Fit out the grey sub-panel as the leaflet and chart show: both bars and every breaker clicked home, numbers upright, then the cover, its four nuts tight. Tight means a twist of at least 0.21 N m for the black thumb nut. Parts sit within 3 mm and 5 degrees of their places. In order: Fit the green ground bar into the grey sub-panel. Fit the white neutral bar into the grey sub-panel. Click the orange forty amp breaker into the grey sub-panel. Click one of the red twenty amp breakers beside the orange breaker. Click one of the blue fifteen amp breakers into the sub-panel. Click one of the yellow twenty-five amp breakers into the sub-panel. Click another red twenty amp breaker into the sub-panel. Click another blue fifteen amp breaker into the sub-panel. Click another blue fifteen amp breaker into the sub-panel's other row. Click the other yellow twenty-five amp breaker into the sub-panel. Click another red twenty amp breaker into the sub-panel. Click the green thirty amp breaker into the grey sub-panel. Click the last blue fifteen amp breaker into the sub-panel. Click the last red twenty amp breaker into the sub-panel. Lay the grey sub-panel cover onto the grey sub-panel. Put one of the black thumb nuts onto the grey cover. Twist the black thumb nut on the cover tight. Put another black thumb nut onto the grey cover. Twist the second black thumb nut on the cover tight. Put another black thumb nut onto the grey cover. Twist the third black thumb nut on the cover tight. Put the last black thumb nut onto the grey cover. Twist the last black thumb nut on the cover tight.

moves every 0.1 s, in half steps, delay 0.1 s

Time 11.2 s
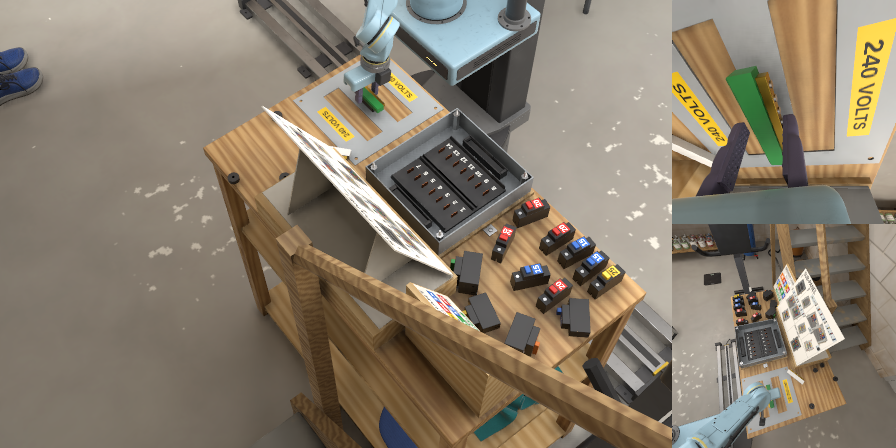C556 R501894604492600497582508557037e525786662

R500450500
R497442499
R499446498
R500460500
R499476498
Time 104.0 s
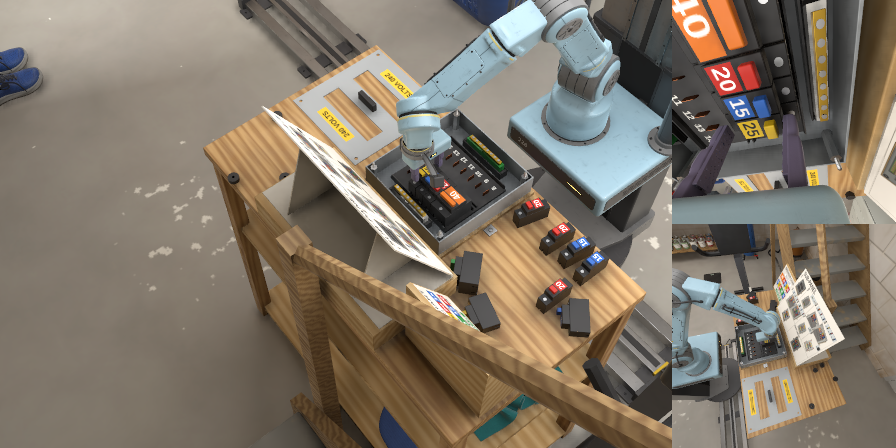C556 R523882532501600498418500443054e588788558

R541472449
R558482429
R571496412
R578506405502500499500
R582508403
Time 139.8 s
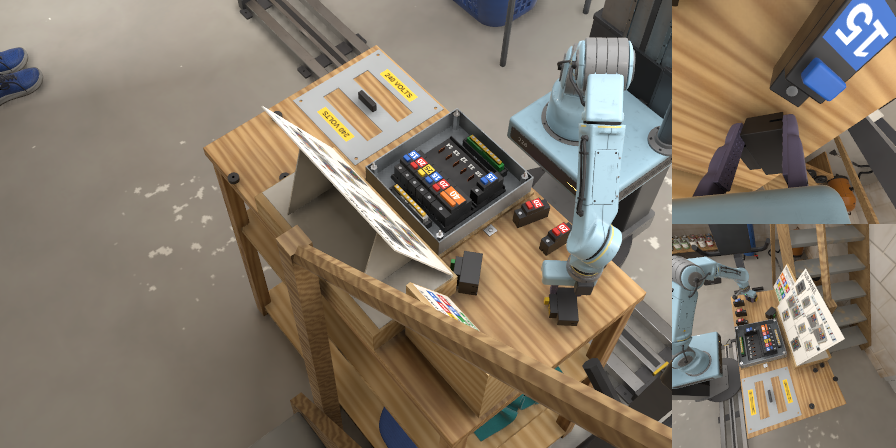C556 R602897464500600500599500488039e608798531

R528510499500508500500
R511508500
hold
hold
hold
R500500500500500500510
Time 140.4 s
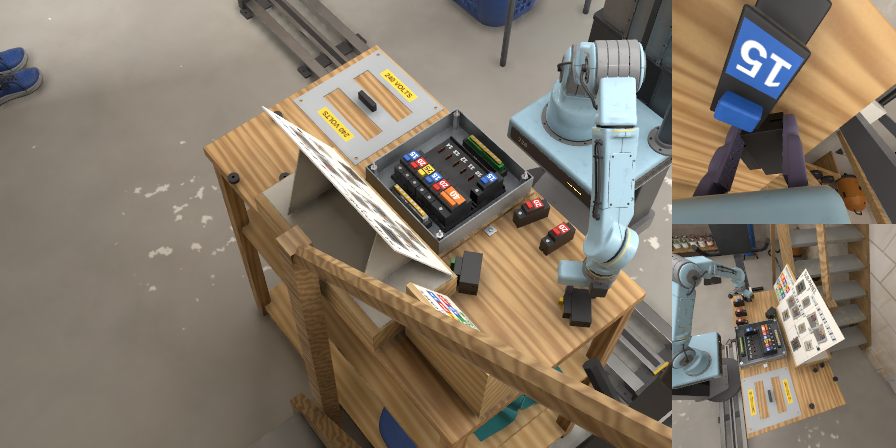C556 R608899463500600500598500483039e613799529

hold
hold
hold
R502498499
R502494499
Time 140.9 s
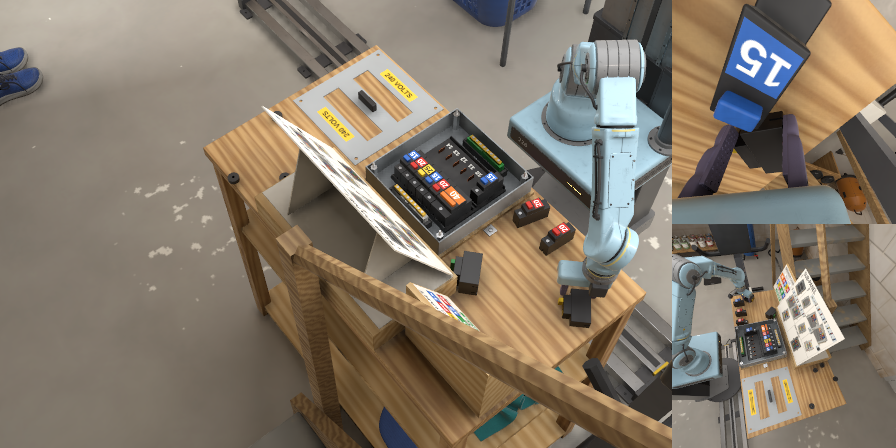C556 R608899463500600500598500483049e613799529

R504484500498506496500
R506470499498518490500
R505452502498534481505
R503438503501550471500
R503432503506564463500
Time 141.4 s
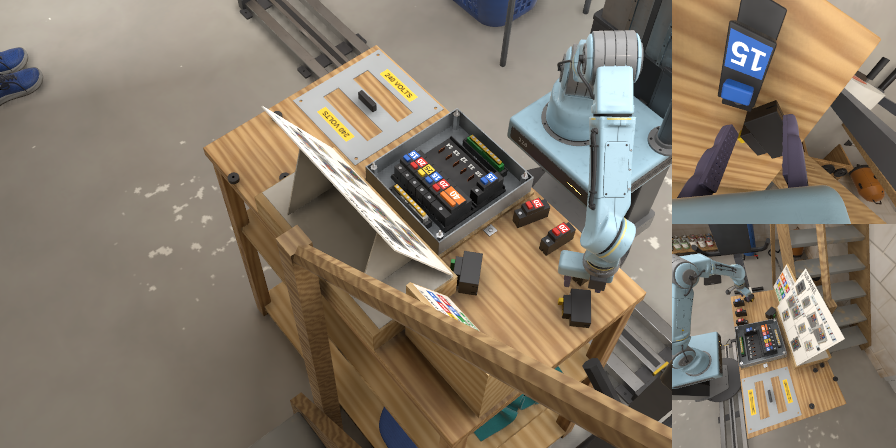C556 R609890463510599498593490464053e611796533

R502434499510572458500
R491450493516574456500
R478476485521572454500
R462508473527570451500
R447534464531566451500
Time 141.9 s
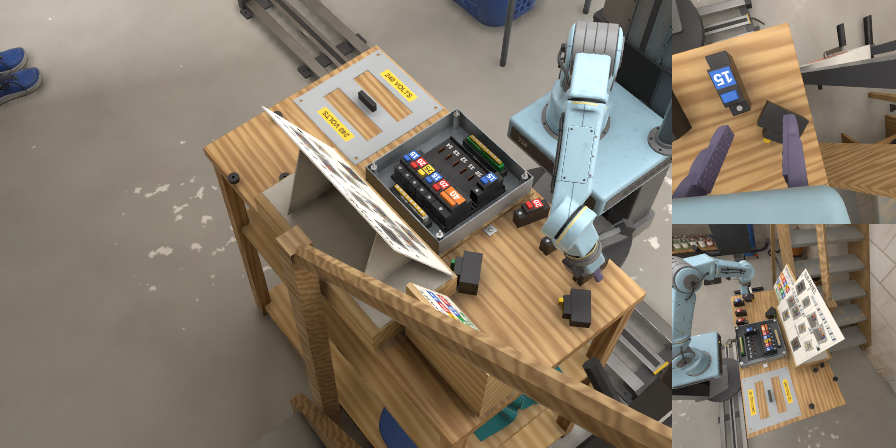C556 R606878461545589493541472413054e604795537

R441550460534562453500
R444552461535552456500
R454542470530540465500
R467530479520526476500
R484516489511514486500
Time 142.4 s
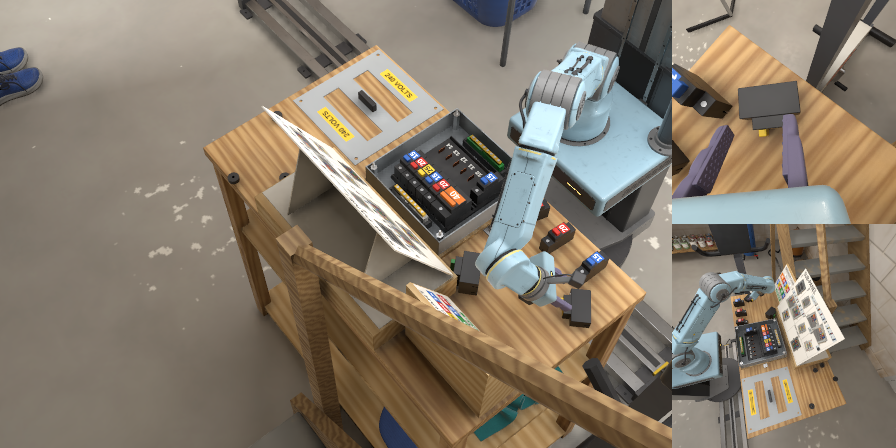C556 R592889452571569488487497401054e587813524

R494508496
hold
hold
hold
R502506499
R504514498
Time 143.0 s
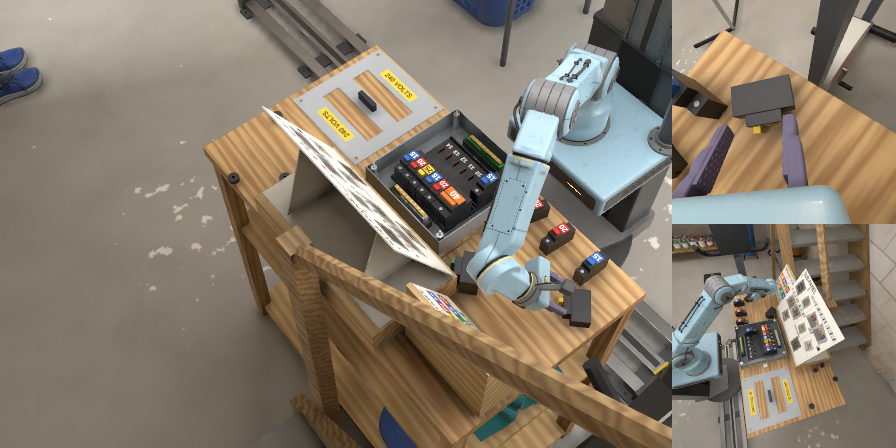C556 R591891451573567487483500402054e584817523

R506524499
R509528500
R510526502
R510520502
R506512504
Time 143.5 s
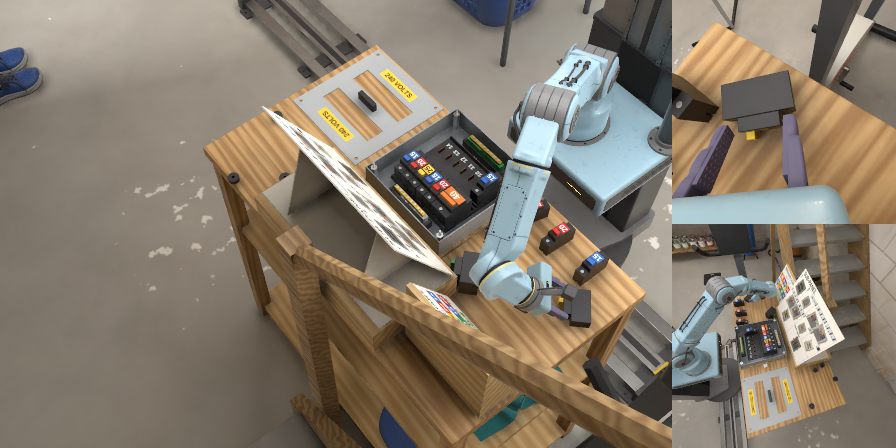C556 R593896451573567487483500401054e584819521

R503506503
hold
hold
R498500501500500500460
R498500501500500500460
R500500500500500500460
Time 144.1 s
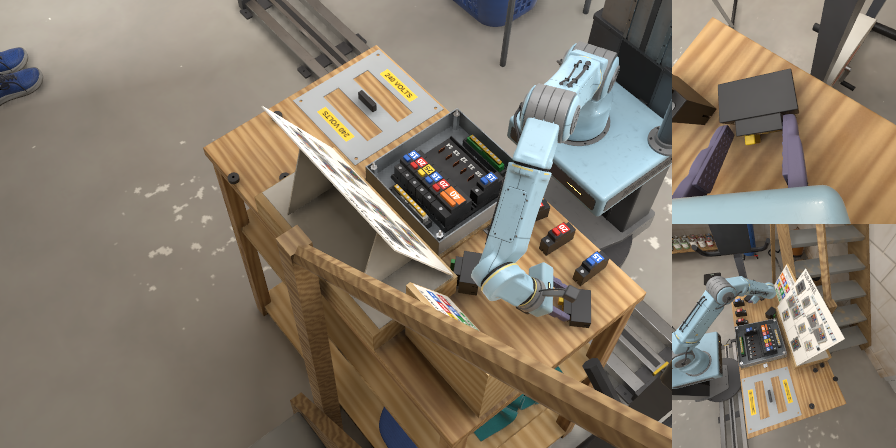C556 R594898452573567487483500401054e585819521

R500500500500500500460
R500500500500500500490
R500500500500500500490
R500500500500500500490
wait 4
R500486500
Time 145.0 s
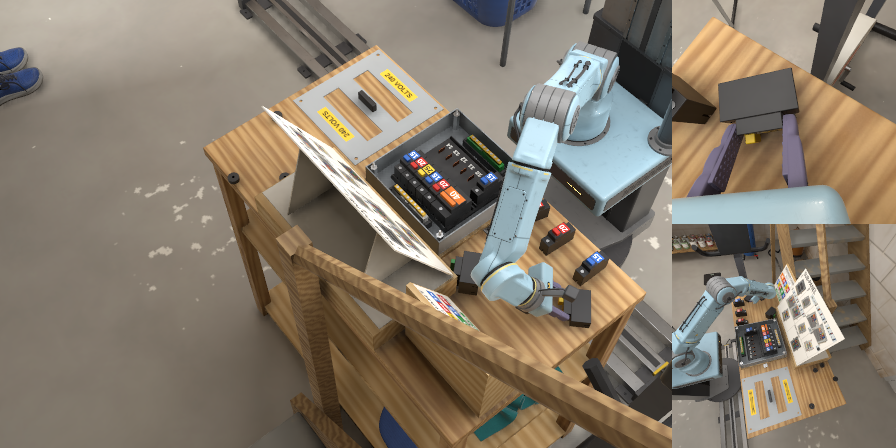C556 R594898452573567487483500401043e584819521

R501470502498500501500
R499448507495496502500
R495432518488492503500
R485424541474482509500
R476426565457470517500
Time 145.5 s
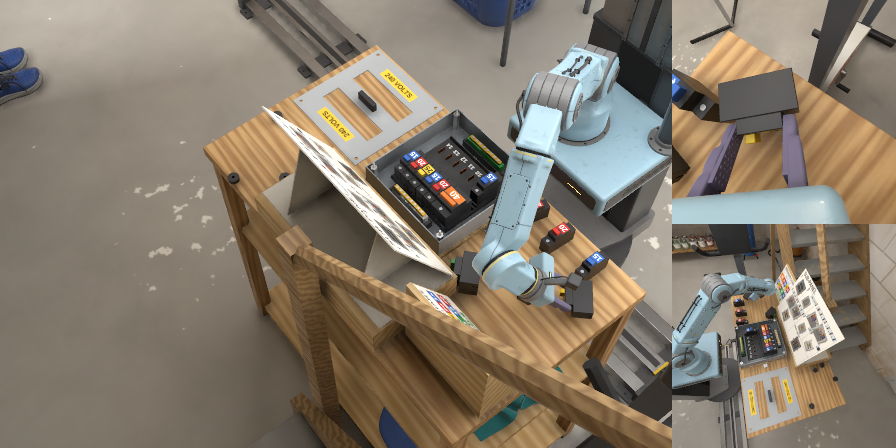C556 R593888453573567486486495401043e586813526

R466432587442458523500
R461440600432450530500
R462444604433448531500
R463448601438448533500
R464456597441450535500
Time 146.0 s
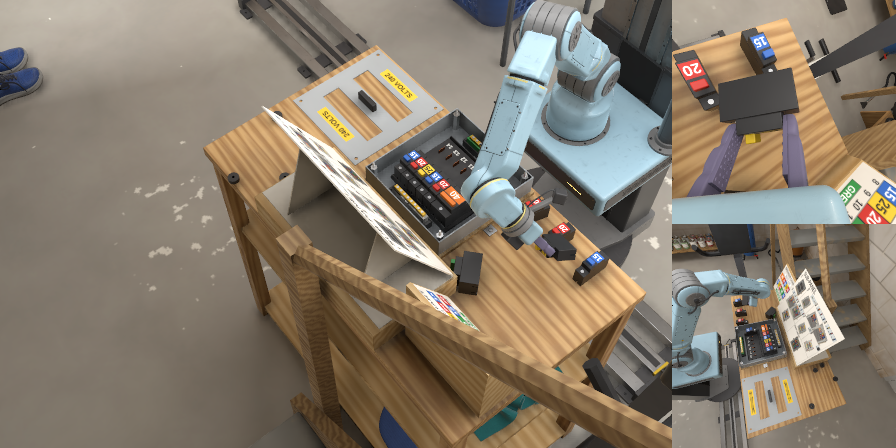C556 R584870477564573474530446421043e586792553

R466466591445452535500
R467474589448452536500
R470482585452454536500
R469488583454454535500
R469490579457456536500
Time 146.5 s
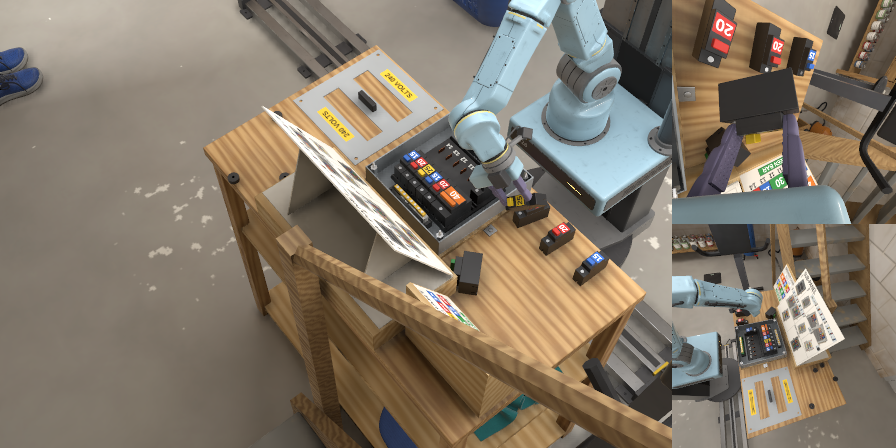C556 R575861502553576462575437479043e593780576

R469492579458458538500
R471494578460458539500
R471500578462458538500
R472508576462458538500
R472518571467460539500
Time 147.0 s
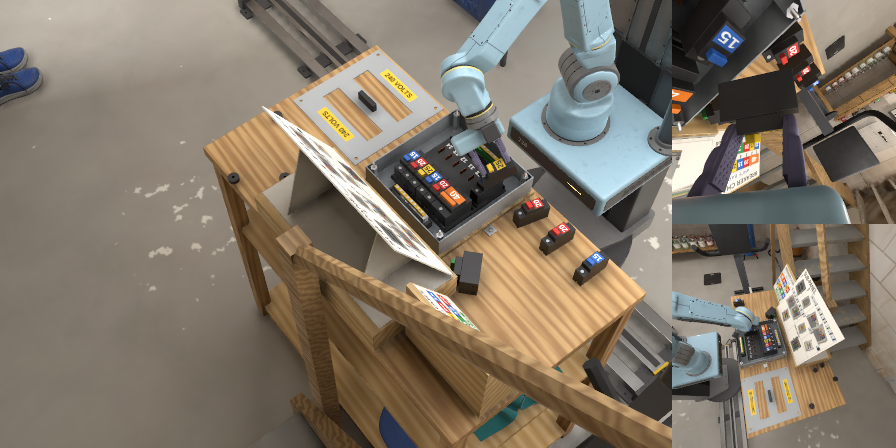C556 R567859524543576451590470533043e601776589

R477538553476470530500
R486558532484482518500
R494568516492492508500
R498562505499498503500
R500546500
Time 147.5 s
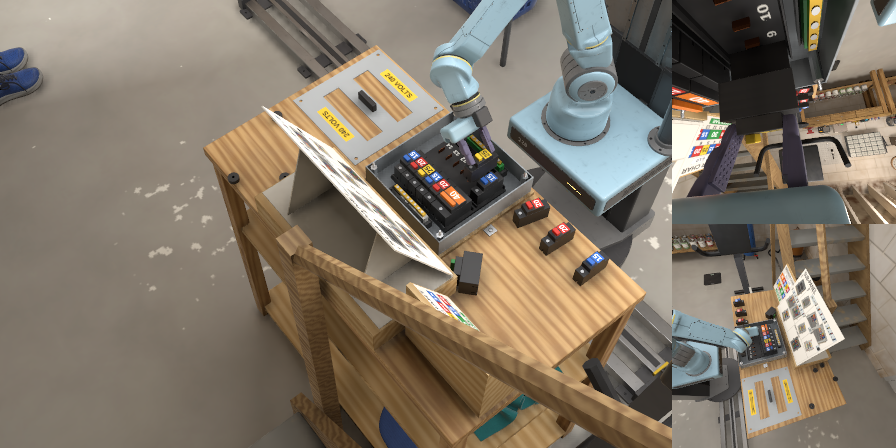C556 R562871537538574445583499556043e596777592

R500526500
R501512502
hold
hold
hold
